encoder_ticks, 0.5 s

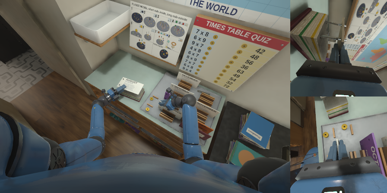R joints -2 0 105 34 -84 123, 501 -75 90, 30 57 -77, 88 -47 0, 8. L joints 21 10 65 -82 66 -18, 607 204 102, 72 -69 1, -1 0 100, 8. Torso joints 710. Base. Camera 99 6 821, 52 4 -85, 8 -100 0
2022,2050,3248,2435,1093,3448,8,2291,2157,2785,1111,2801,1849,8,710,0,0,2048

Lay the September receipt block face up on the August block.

2022,2065,3309,2432,1029,3491,0,2290,2175,2719,1132,2808,1797,20,710,0,0,2048
